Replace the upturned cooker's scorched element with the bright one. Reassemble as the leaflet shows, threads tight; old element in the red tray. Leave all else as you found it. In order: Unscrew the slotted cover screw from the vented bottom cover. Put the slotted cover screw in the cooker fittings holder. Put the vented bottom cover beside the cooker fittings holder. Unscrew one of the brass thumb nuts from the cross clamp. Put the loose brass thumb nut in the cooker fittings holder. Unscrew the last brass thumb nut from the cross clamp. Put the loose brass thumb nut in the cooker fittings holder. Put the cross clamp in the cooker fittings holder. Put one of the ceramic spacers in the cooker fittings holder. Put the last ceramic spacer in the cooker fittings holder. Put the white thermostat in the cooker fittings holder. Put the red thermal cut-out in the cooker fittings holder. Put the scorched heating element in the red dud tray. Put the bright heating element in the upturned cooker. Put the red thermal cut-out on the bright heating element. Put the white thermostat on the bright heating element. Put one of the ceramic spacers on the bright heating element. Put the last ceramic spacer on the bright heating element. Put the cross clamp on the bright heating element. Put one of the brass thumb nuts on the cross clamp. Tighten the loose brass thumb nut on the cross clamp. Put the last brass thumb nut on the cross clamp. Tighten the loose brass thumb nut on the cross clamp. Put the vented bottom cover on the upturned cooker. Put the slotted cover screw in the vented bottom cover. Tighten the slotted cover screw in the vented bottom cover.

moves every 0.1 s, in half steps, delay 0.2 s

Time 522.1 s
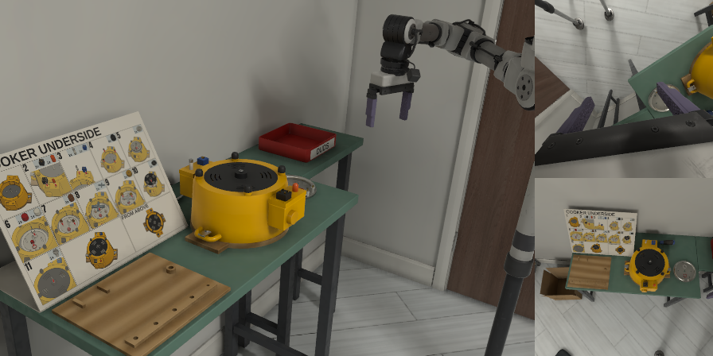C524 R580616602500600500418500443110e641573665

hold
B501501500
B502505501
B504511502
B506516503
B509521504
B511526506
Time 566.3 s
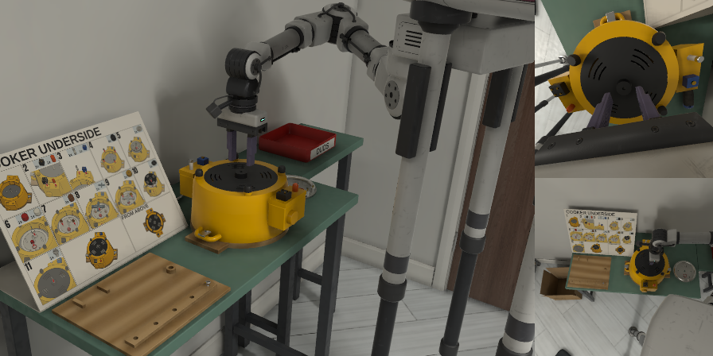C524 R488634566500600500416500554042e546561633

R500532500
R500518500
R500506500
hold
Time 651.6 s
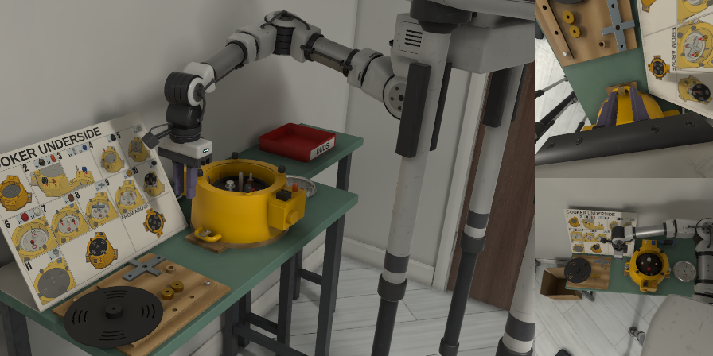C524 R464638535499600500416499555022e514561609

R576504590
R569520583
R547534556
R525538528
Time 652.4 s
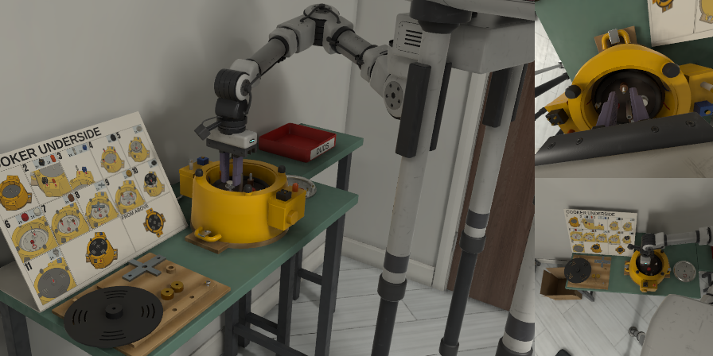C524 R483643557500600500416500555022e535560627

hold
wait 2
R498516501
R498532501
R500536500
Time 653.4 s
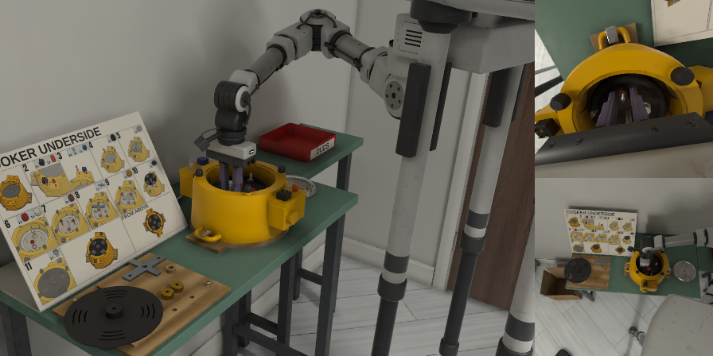C524 R483650557500600500416500555022e533564627

R501500502500500500477
hold
R500500500
hold
hold
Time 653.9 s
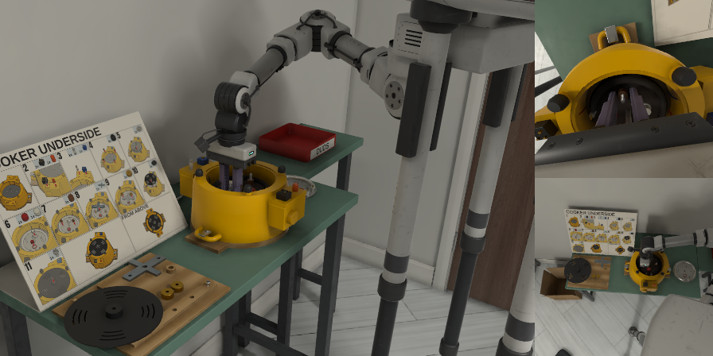C524 R483651558500600500416500555018e533564627

hold
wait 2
R500478500
R500456500
R498442497
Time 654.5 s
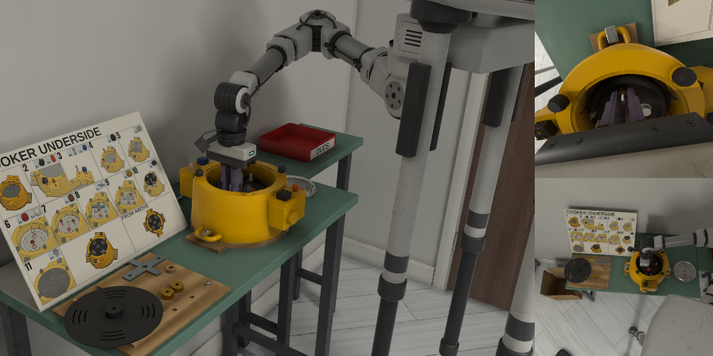C524 R483650557500600500416500555014e534563627

R492440486
R475446455
R458458420
R446480400
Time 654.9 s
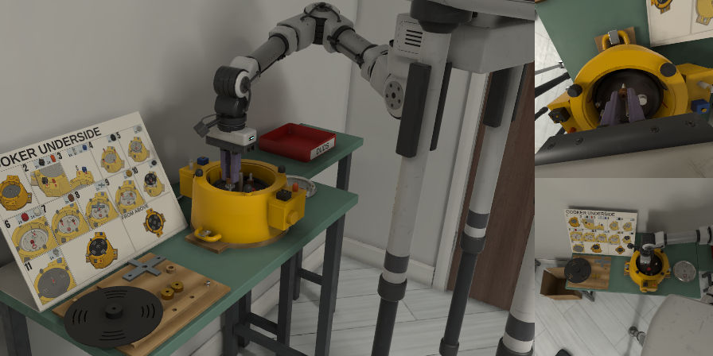C524 R482638556500600500416500555014e532558625

R439500392
R438512390
R438516390
R438520390
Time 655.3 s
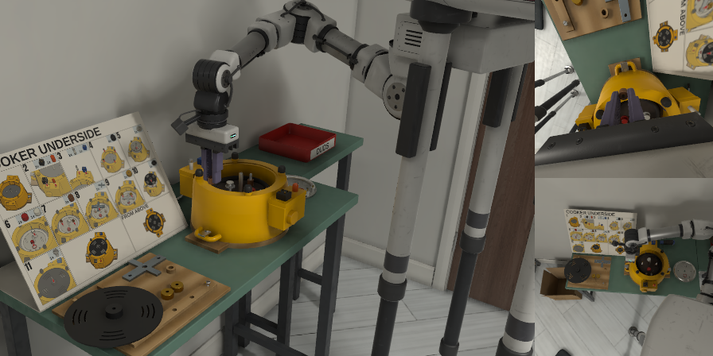C524 R470635535501600500416500555014e513559607

R439524392
R439530395
R442544400
R447564410
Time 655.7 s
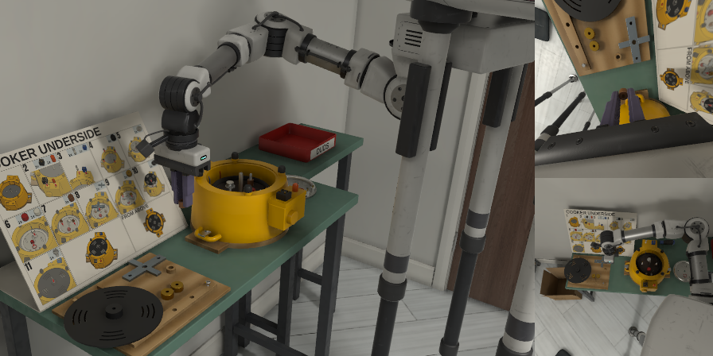C524 R459639515501600501416501555014e502563591

R456586426497500504500
R470600450
R480602472
R490584490
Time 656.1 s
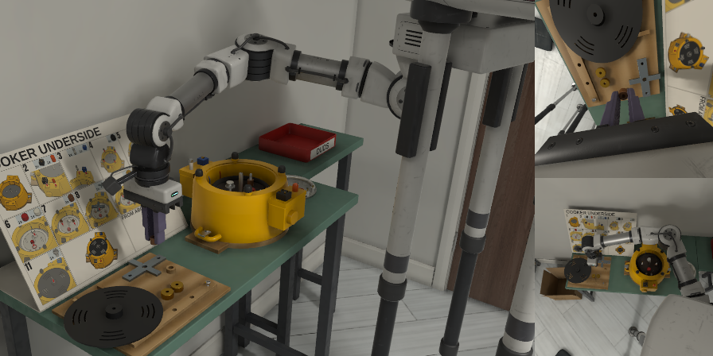C524 R448655494501600500416500555014e493576568

R496558497
R498534501
R500522500
R501512502
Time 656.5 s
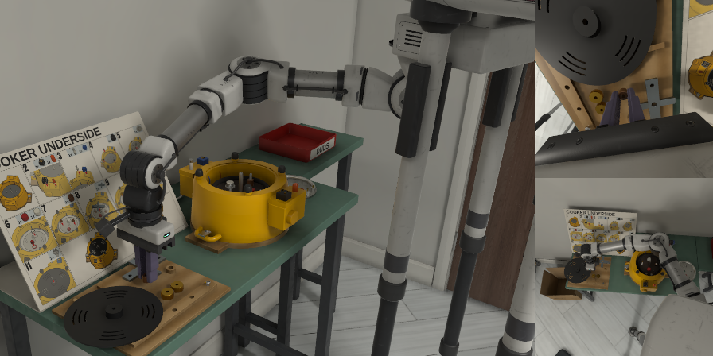C524 R446669492500600500416500555014e492583565

hold
hold
hold
R498502501
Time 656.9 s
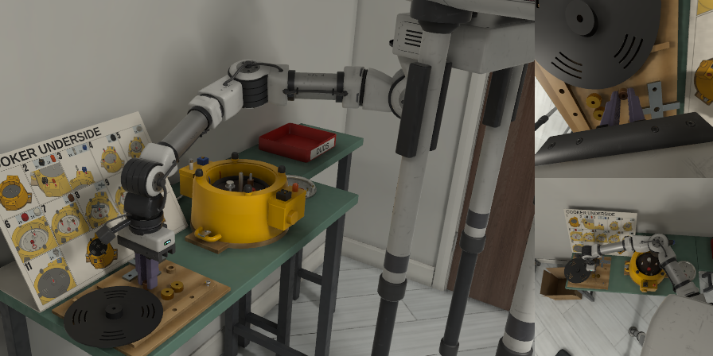C524 R446672492500600500416500555014e492585565

R498504501
R500504500
hold
hold
R500504500500500500510
R500504500500500500508
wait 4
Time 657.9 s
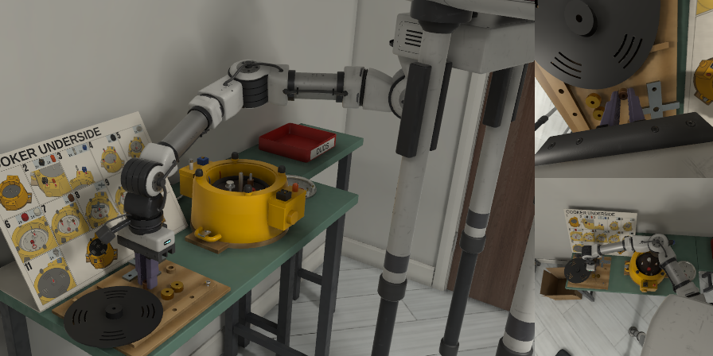C524 R446672492500600500416500555022e492585565

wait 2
R500476500
R501450502
R508420509
R514402522
